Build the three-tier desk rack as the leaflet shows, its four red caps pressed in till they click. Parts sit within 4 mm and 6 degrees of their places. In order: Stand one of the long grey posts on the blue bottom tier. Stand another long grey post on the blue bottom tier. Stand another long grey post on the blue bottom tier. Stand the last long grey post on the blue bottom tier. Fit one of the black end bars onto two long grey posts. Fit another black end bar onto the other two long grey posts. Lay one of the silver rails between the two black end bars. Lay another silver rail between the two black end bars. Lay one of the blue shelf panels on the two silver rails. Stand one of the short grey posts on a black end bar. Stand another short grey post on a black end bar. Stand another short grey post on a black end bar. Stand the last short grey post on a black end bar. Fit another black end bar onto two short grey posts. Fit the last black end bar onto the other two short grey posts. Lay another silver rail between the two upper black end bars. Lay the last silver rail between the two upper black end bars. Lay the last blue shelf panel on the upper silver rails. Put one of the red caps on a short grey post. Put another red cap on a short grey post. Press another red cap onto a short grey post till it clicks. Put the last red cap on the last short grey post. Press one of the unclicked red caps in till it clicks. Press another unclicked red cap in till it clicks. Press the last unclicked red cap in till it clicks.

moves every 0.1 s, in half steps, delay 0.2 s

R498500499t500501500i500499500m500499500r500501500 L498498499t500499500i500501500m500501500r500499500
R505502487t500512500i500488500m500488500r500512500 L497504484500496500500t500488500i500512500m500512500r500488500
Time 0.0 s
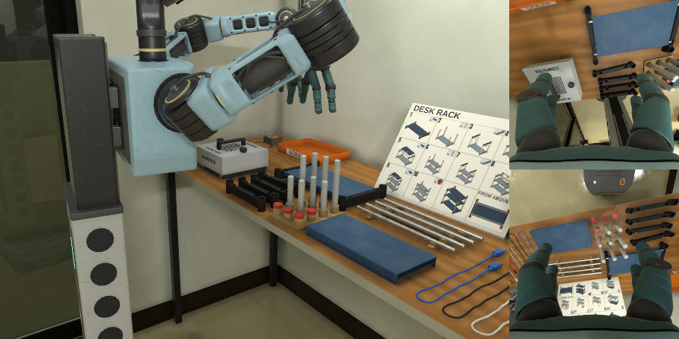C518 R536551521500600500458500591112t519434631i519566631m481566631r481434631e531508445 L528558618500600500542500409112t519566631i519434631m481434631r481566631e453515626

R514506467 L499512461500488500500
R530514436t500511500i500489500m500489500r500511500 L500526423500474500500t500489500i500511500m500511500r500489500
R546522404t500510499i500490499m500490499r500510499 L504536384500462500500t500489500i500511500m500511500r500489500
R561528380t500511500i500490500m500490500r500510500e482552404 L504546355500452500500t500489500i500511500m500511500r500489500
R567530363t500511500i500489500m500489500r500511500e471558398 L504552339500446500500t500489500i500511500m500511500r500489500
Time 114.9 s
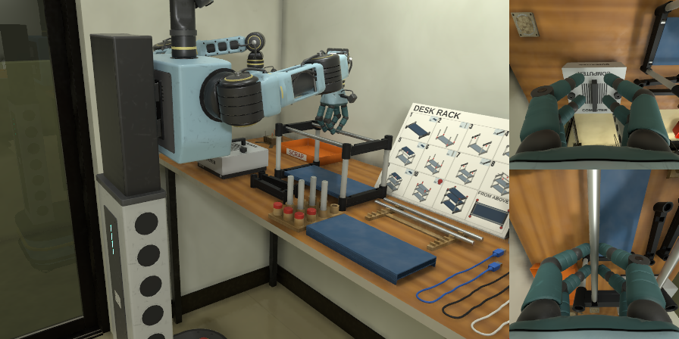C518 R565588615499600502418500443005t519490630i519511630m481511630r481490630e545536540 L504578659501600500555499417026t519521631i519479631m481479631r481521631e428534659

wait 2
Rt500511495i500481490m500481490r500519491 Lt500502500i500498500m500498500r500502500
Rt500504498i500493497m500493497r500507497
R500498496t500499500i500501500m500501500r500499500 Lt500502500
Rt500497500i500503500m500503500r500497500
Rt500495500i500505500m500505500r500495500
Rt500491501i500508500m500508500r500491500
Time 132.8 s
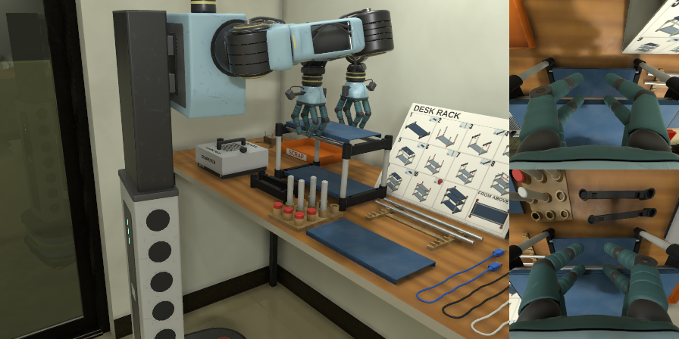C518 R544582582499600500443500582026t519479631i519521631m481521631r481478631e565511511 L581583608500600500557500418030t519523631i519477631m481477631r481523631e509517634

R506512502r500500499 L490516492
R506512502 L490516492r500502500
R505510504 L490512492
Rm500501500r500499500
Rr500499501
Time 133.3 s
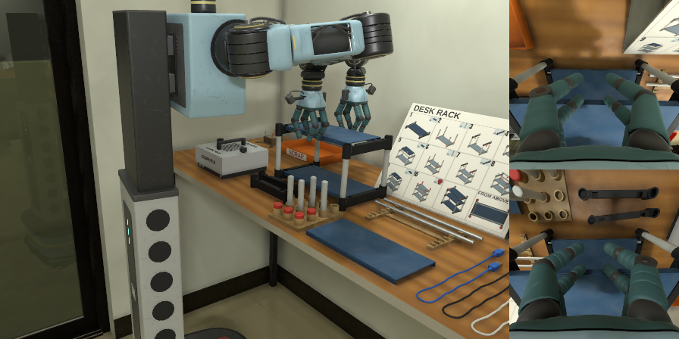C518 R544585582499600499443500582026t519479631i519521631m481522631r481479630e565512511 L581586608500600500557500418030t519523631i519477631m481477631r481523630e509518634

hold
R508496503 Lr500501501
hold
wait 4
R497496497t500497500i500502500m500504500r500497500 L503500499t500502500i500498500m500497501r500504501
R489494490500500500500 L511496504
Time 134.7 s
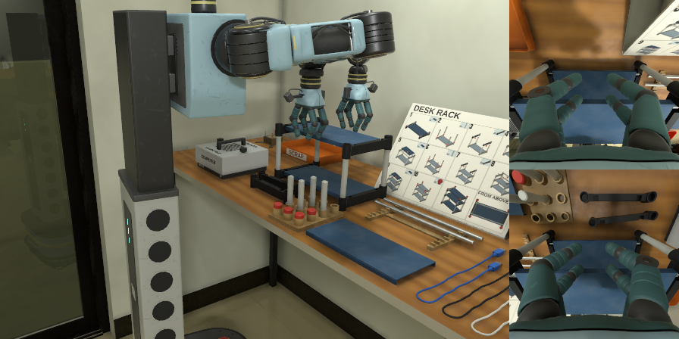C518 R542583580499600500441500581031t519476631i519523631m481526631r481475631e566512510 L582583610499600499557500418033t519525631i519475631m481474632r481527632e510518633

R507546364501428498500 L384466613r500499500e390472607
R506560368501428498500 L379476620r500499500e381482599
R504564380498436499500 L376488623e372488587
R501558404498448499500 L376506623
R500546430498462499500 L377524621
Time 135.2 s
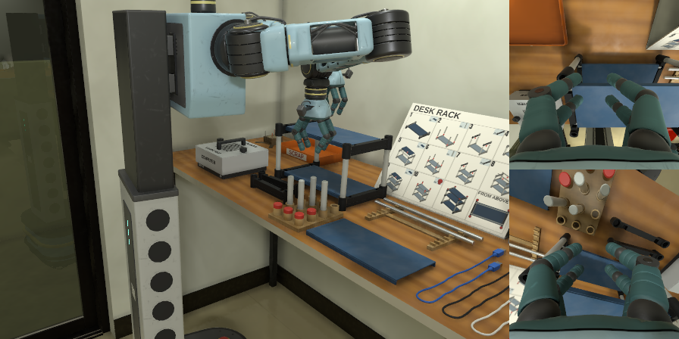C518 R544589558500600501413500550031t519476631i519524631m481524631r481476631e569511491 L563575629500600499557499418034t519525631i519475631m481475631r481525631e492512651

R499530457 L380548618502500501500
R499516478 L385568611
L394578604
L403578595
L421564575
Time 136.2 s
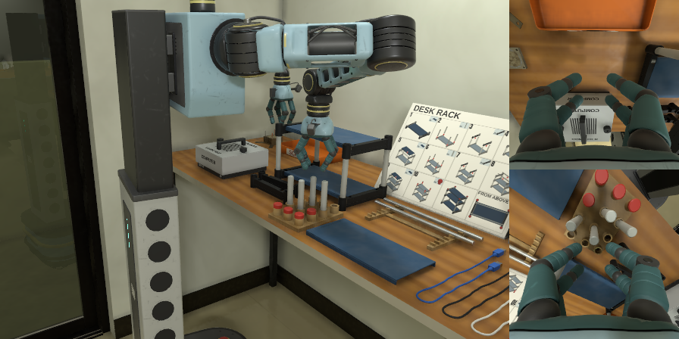C518 R545596547500600500405500531031t519476631i519524631m481524631r481476631e568515479 L527593665500600500557499418034t519525631i519475631m481475631r481525631e453519665

hold
L499498497
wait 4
R500500496 L500498494
hold
hold
R500500496
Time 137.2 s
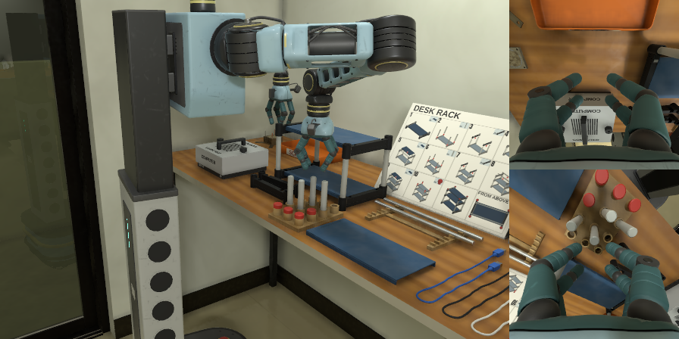C518 R545596547500600500405500531031t519476631i519524631m481524631r481476631e568515479 L527593665500600499557499418034t519525631i519475631m481475631r481525631e452519665

hold
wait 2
R498512499t500501500i500497500m500497500r500503500
R497526501t500508498i500486496m500487496r500513496
R497540501t500504500i500494499m500494499r500506499
R498544499t500511497i500484495m500484495r500516495
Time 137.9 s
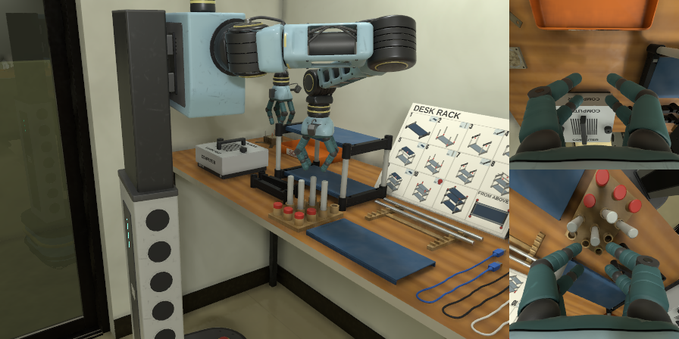C518 R545597547500600500405500531031t519476631i519524631m481524631r481477631e568515479 L527593665500600499557499418034t519525631i519475631m481475631r481525631e452519665

R496544499t500497501i500506502m500505502r500495502
R496538499i500507502
R497526497i500511503
R499514497i500505501
hold
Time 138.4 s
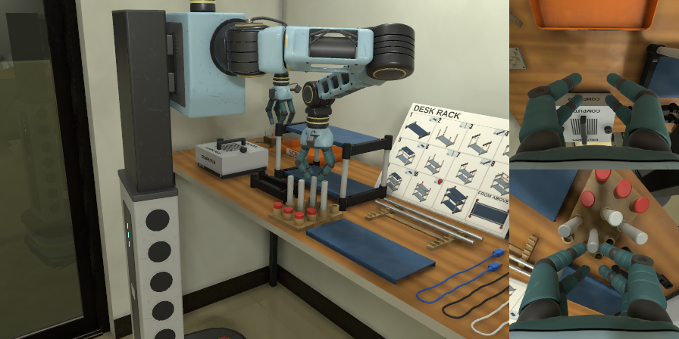C518 R545605547500600500405500531020t519481630i519517630m481517630r481484630e569519481 L527593665500600499557499418034t519525631i519475631m481475631r481525631e452519665

hold
hold
Rt500501500i500499500m500499500r500501500
Rt500504500i500495500m500495500r500505500
hold
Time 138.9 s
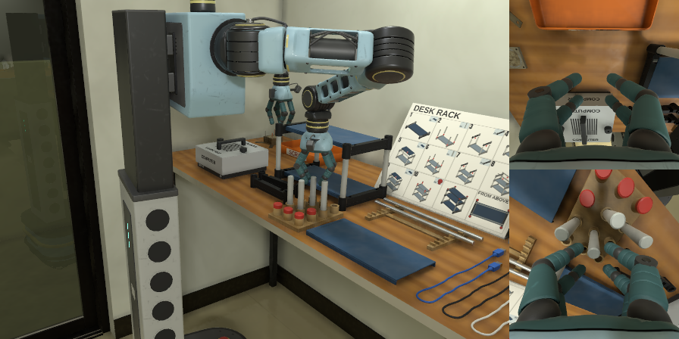C518 R545607547500600500405500531027t519478631i519522631m481521631r481479631e569520481 L527593665500600499557499418034t519525631i519475631m481475631r481525631e452519665

Rt500504500i500495500m500495500r500505500
Rt500504500i500495500m500495500r500505500
Rt500504500i500496500
Rt500501500i500498499m500498499r500502499
Rt500507497i500487495m500488495r500513495
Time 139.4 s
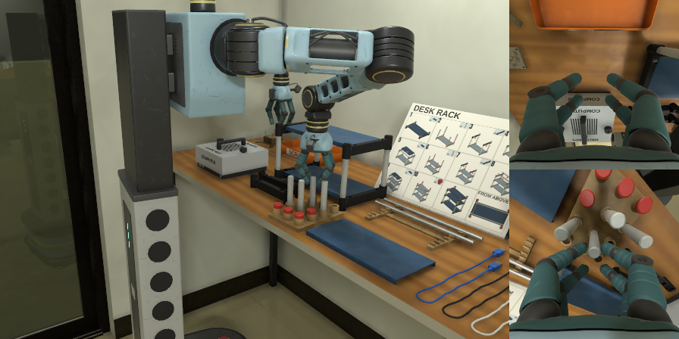C518 R545607547500600500405500531017t519483631i519516631m481516631r481484631e569520481 L527593665500600499557499418034t519525631i519475631m481475631r481525631e452519665

Rt500514494i500477489m500478489r500523489
R499484497t500518492i500473486m500475486r500525486
R499462497t500516493i500475487m500482490r500518490
R506426502i500476488m500483491r500516491
R517392506t500514494i500478489m500485492r500515492
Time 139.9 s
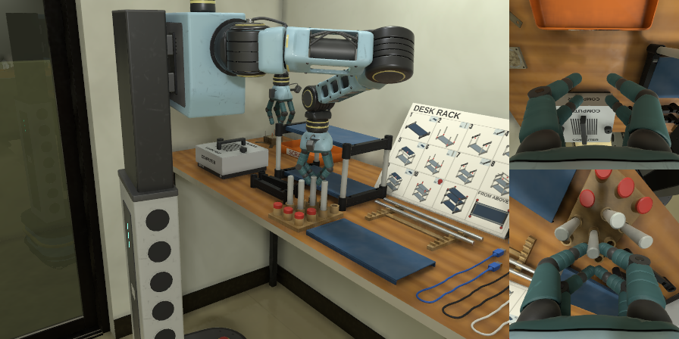C518 R545606547500600500405500531010t519486630i519512630m481506628r481495628e569520481 L527593665500600499557499418034t519525631i519475631m481475631r481525631e452519665

R532366512i500479490m500486493r500513493e492436482
R543352516t500513495i500480491m500487494e489430483
R552348521t500512495i500481491m500488494r500512494e488430485
R558346523r500511494
R563354525t500511496i500482492m500489495r500511495
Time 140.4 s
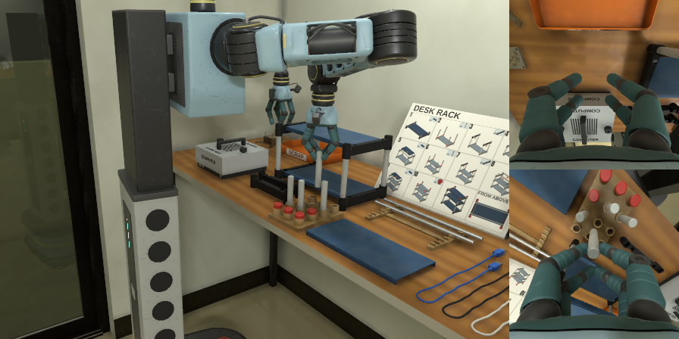C518 R549587549501600500405500531010t519486630i519512630m481506628r481495628e568510477 L527593665500600499557499418034t519525631i519475631m481475631r481525631e452519665

R567372527r500510495
R567408527i500483492m500490495
R563450525t500510496r500510495
R548482520i500484493m500491495r500509495
R528498510t500509497i500485494m500492496r500508496
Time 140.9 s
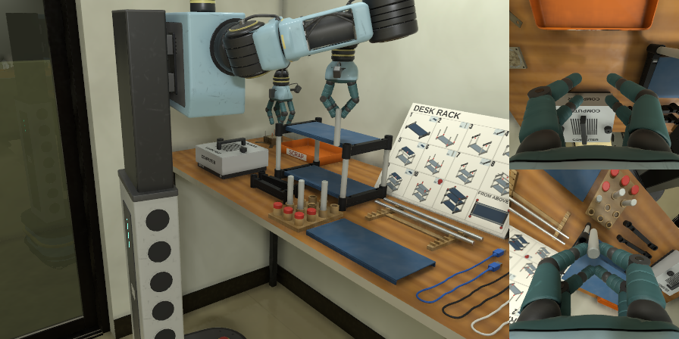C518 R561560554500600500405500531010t519486630i519513631m481506628r481495628e566501477 L527593665500600500557499418034t519525631i519475631m481475631r481525631e452519665

hold
L499498497
hold
Ri500486494m500493497r500507497
Rt500509497
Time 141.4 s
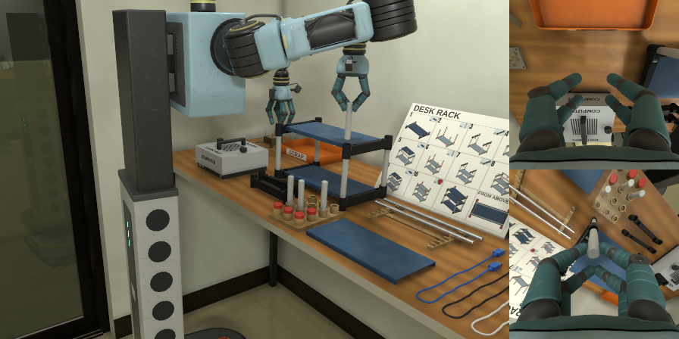C518 R567558557500600500405500531011t519486630i519513631m481506628r481494628e566501480 L527593665500600499557499418034t519525631i519475631m481475631r481525631e452519665

hold
Rt500508497i500487495m500494497r500506497
R499502497i500488495
R499506497t500507497m500495497r500505497
R500512496m500495498r500505498
R500514496e500500500
R500514496t500509497i500487494m500493497r500507497
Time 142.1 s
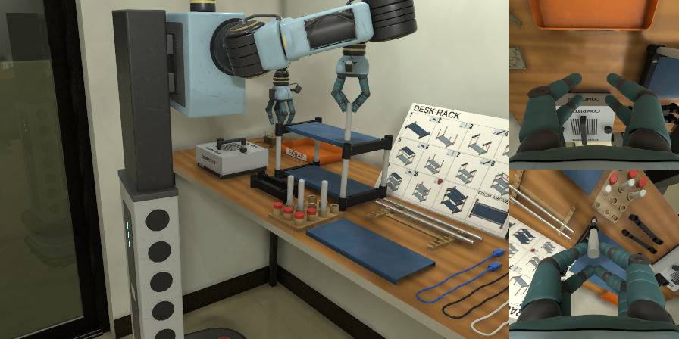C518 R567559557500600500405500531011t519486630i519513631m481506628r481494628e566501480 L527593665500600499557499418034t519525631i519475631m481475631r481525631e452519665

R499514497i500485494m500492496r500508496
R499514497
R499516497i500486494
R499516497m500493497r500507497
R499516497
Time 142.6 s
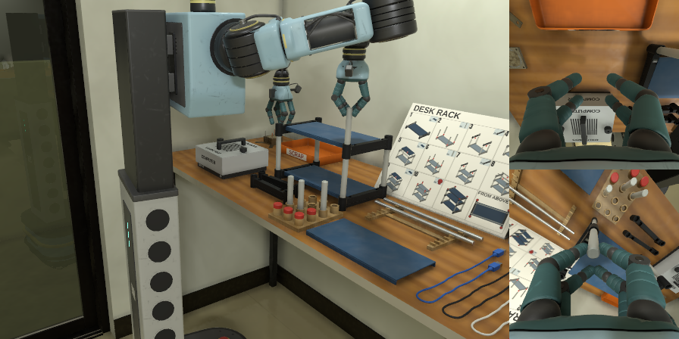C518 R567562557500600500405500531011t519486630i519513631m481506628r481494628e566501480 L527593665500600499557499418034t519525631i519475631m481475631r481525631e452519665

R499514497t500508497i500487494m500494497r500506497
R499514497
R499514497i500488495
R499516497
R499512497
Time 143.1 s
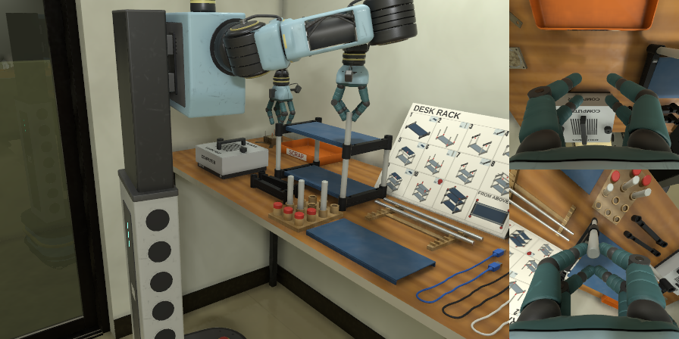C518 R567565557500600500405500531011t519486630i519513631m481506628r481494628e567503480 L527593665500600499557499418034t519525631i519475631m481475631r481525631e452519665

Ri500487495
R499498497
hold
hold
hold
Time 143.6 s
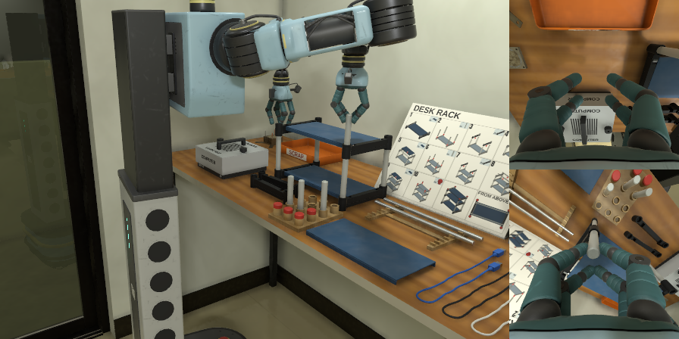C518 R567566557500600500405500531011t519486630i519513631m481506628r481494628e567503480 L527593665500600499557499418034t519525631i519475631m481475631r481525631e452519665

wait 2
Rt500506498i500490496m500495498r500505498
R499500497t500502499i500497499m500499499r500501499
Rt500499500i500501500m500501500r500499500
Rt500497500i500503500m500503500r500497500
Rt500495500i500506500m500507500r500493500
Rt500492501i500508500m500511502r500489502
Rt500495500i500506500m500511502r500489502
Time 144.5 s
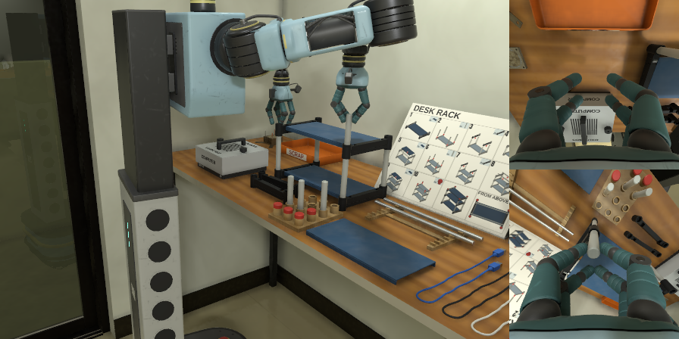C518 R567566557500600500405500531014t519484630i519515631m481508628r481493629e567503480 L527593665500600499557499418034t519525631i519475631m481475631r481525631e452519665

Rt500498500m500508502r500491502
Ri500501500m500505501
hold
R499494497
R497476497r500499500
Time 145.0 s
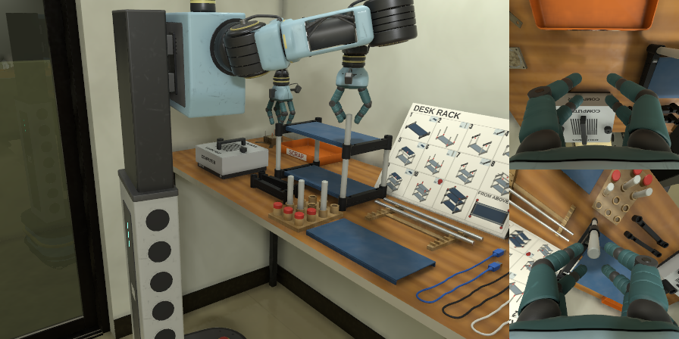C518 R567566557500600500405500531027t519478631i519522631m481520631r481480631e567503480 L527593665500600499557499418034t519525631i519475631m481475631r481525631e452519665

R489456496500496500500
R459440489500484500500r500499500
R425446483500472500500
R403494479500464500500e496492492
R393550478500462500500e503510499
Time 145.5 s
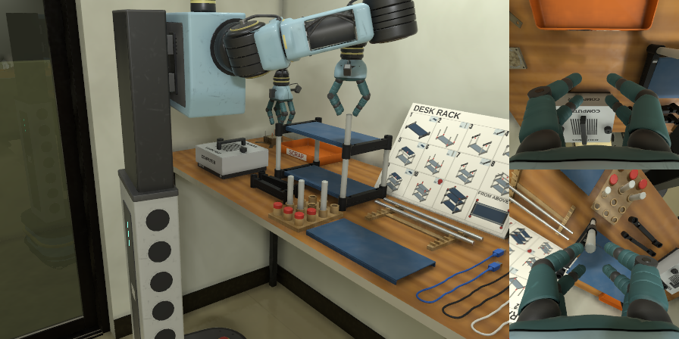C518 R565560556500600500404500527027t519478631i519522631m481521631r481479631e566502479 L527593665500600499557499418034t519525631i519475631m481475631r481525631e452519665

R397594479499462502500e509528510
R399618478499464502500e512540519
R403626479499464502500
R405628480499464502500
R409620481502466501500
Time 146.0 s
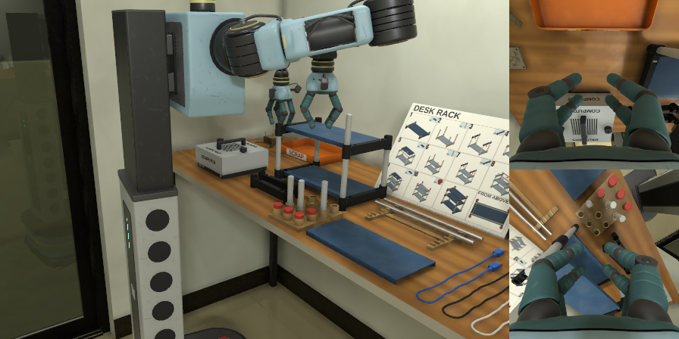C518 R545572552501600500400501503027t519478631i519522631m481521631r481479631e567503480 L527593665500600499557499418034t519525631i519475631m481475631r481525631e452519665

R417608482502470501500
R433586486502476501500
R451564488501484503500
R471538492500490500500
hold
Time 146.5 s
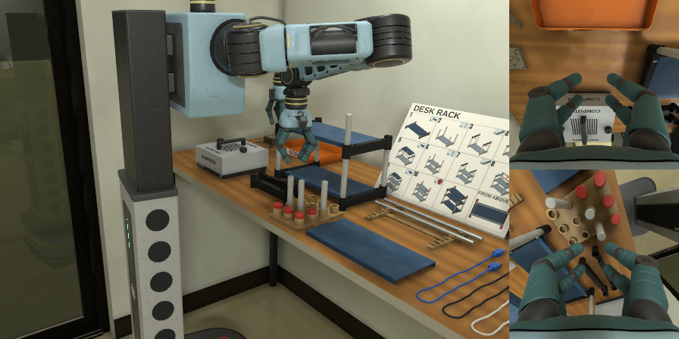C518 R529593549501600500402501482027t519478631i519522631m481521631r481479631e569514488 L527593665500600499557499418034t519525631i519475631m481475631r481525631e452519665

R493506495500498500500
R497500497
hold
hold
R499520497
R499542497e500516511 Le503500499
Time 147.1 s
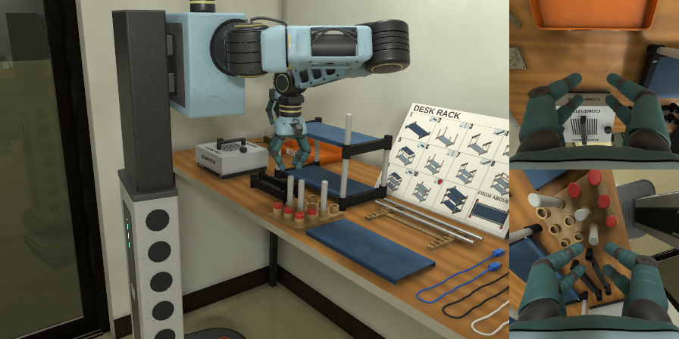C518 R527597549500600500402500479027t519478631i519522631m481521631r481479631e569517491 L527593665500600499557499418034t519525631i519475631m481475631r481525631e452519665

R499556497
R499554497
R499538497
hold
hold
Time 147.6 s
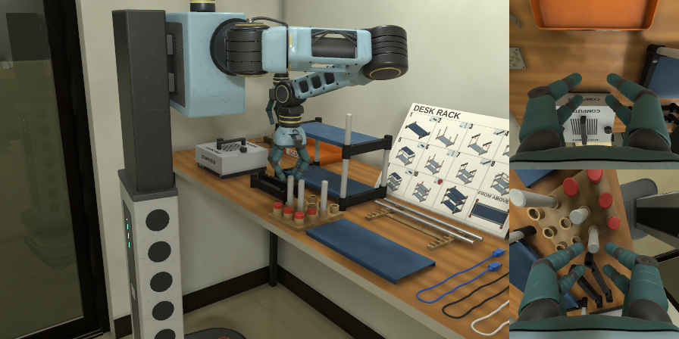C518 R527605549500600500402500479027t519478631i519522631m481521631r481479631e569520492 L527593665500600499557499418034t519525631i519475631m481475631r481525631e452519665

hold
hold
Rt500504500i500495500m500496500r500505500
hold
Ri500495500
Rt500504500i500495500m500496500r500505500
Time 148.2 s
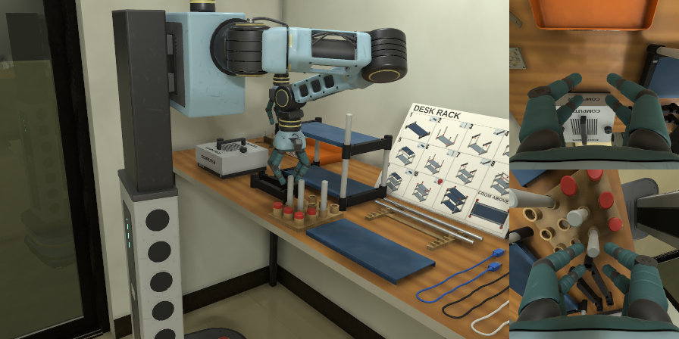C518 R527607549500600500402500479024t519480631i519520631m481519631r481480631e569521493 L527593665500600499557499418034t519525631i519475631m481475631r481525631e452519665

Rt500504500i500496500m500496500r500504500
hold
Rt500504499i500492497m500493498r500508497
Rt500514494i500477488m500479490r500522489
R499496497t500522488i500466478m500468480r500532479
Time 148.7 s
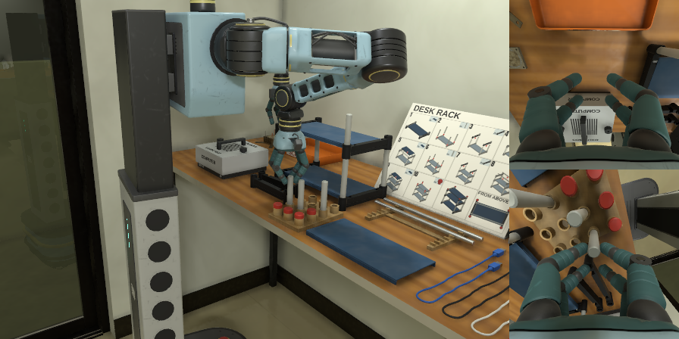C518 R527607549500600500402500479014t519485631i519515631m481514631r481486631e569521493 L527593665500600499557499418034t519525631i519475631m481475631r481525631e452519665

R501474498t500520489i500470482m500476485r500524485
R504446500t500518492i500472485m500480489r500519489
R523410508i500473486m500482490r500518490
R547384517500498500500t500517493
R569366527500496500500t500516493i500474486r500517490
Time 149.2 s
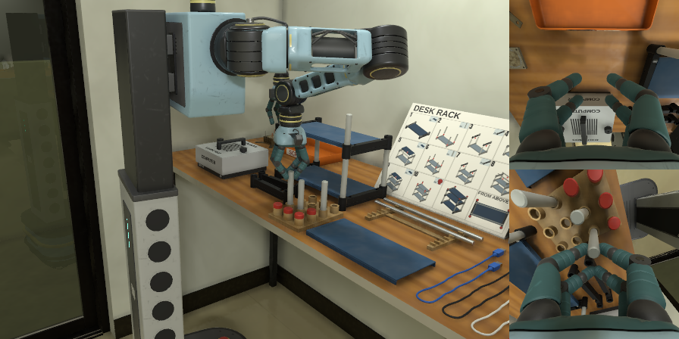C518 R527602549500600500402500479009t519487630i519512630m481506627r481495627e569520492 L527593665500600499557499418034t519525631i519475631m481475631r481525631e452519665

R586360534500494500500t500515493i500475487m500484491r500516491
R594358539t500514494i500477488m500485492r500514492
R600360541500494500500i500478489m500486493r500513493e488442485
R609368546500494500500t500513495i500479490m500487494e489448500
R618384550500494500500r500512494
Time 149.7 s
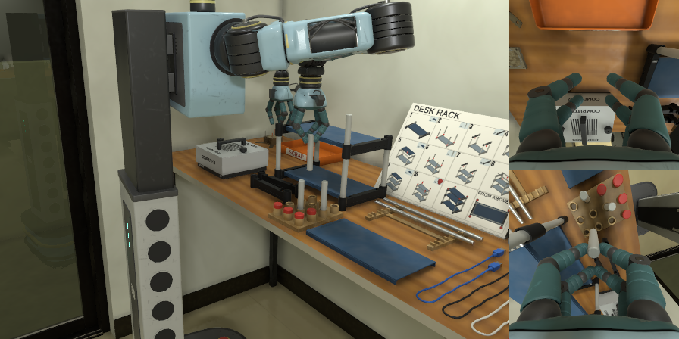C518 R542577555500600500403500476010t519487630i519512630m481506628r481495627e568508485 L527593665500600499557499418034t519525631i519475631m481475631r481525631e452519665

R632416557500492500500t500512495i500480490m500488493
R646450562502492501500i500481491m500489494r500511495
R658478564503492499500t500511496r500510495e502510565
R661494566501492498500i500482492m500490495e498514580
R656500562501492496500e495518594
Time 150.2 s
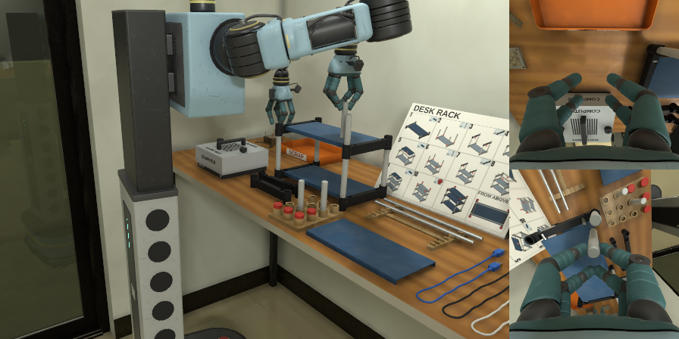C518 R566559566499600500404499472010t519486630i519512630m481506628r481495628e567501489 L527593665500600500557499418034t519525631i519475631m481475631r481525631e452519665

R645502558501492496500i500483492m500491495r500509495e488518602
R619502548
R589502535501496496500
R554502520
hold
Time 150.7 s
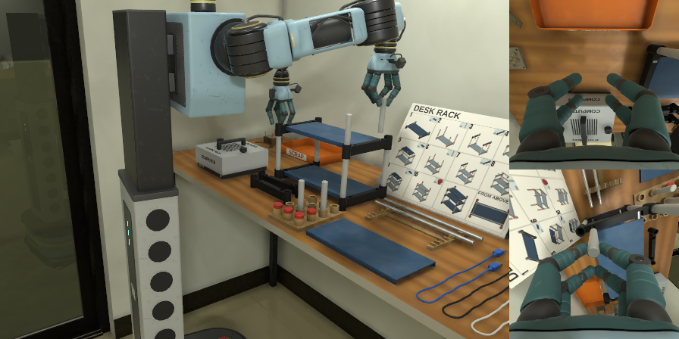C518 R594558579499600500406499467010t519486630i519513630m481506628r481495628e566504506 L527593665500600500557499418034t519525631i519475631m481475631r481525631e452519665

R511500500
hold
hold
hold
R499500497
R499504497
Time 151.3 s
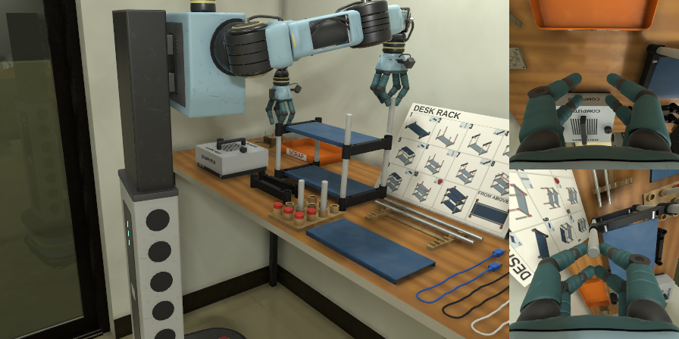C518 R599559581500600500406500466010t519486630i519513630m481506628r481495628e564506512 L527593665500600500557499418034t519525631i519475631m481475631r481525631e452519665

R499508497
R499512497
R499514497
R499516497
R497516497
R497514497
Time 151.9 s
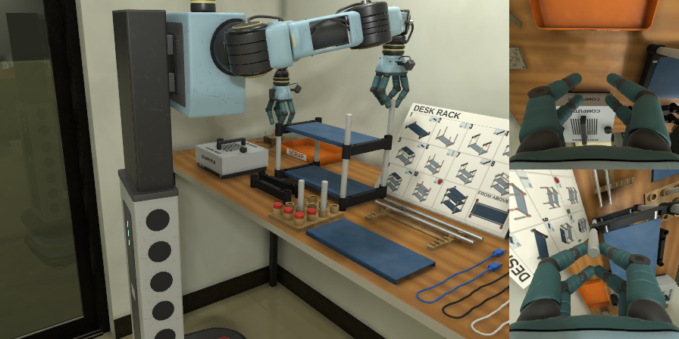C518 R600560581500600500406500466010t519486630i519513630m481506628r481495628e564507512 L527593665500600499557499418034t519525631i519475631m481475631r481525631e452519665

R497514497
R499514497
R499514497
R499514497
R499516497
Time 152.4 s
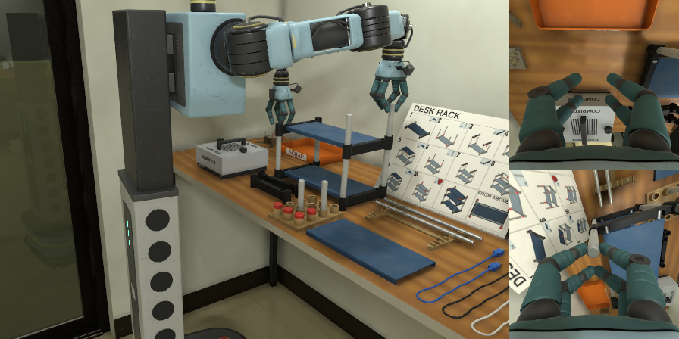C518 R599563581500600500406500466010t519486630i519513630m481506628r481495628e565508512 L527593665500600499557499418034t519525631i519475631m481475631r481525631e452519665

R500514496500500500500
R498510495
hold
R499498497
hold
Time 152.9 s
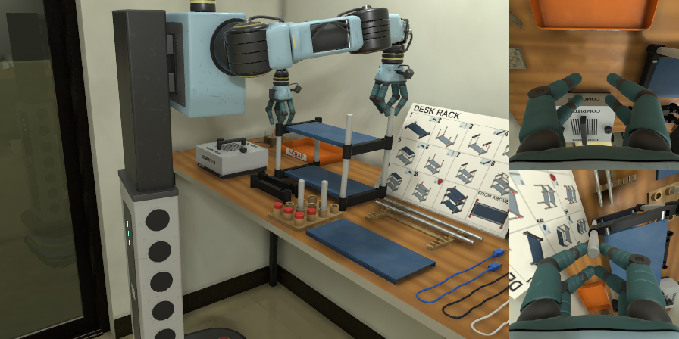C518 R599566581500600500406500466010t519486630i519512630m481506628r481495628e565509512 L527593665500600499557499418034t519525631i519475631m481475631r481525631e452519665

hold
hold
hold
hold
Rt500506498i500491497m500495498r500505498
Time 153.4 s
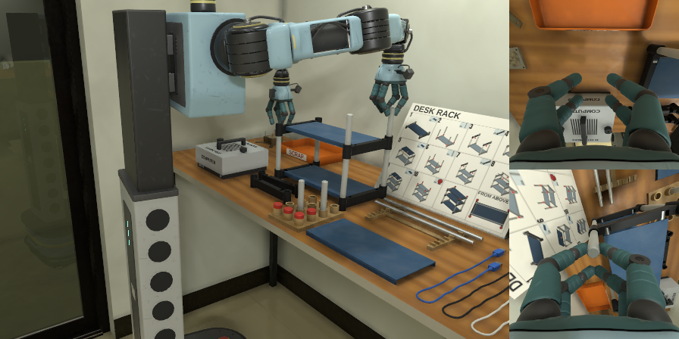C518 R600566581500600500406500466010t519486630i519512630m481506628r481495628e565509512 L527593665500600499557499418034t519525631i519475631m481475631r481525631e452519665

Rt500501500i500501500m500501500r500501500
Rt500498500i500502500m500502500r500498500
Rt500496500i500504500m500504500r500496500
Rt500493500i500506500m500508501r500490501
Rt500493500i500507500m500510502r500488502
Rt500496500i500505500m500509502r500489502
Rm500507502r500492502
hold
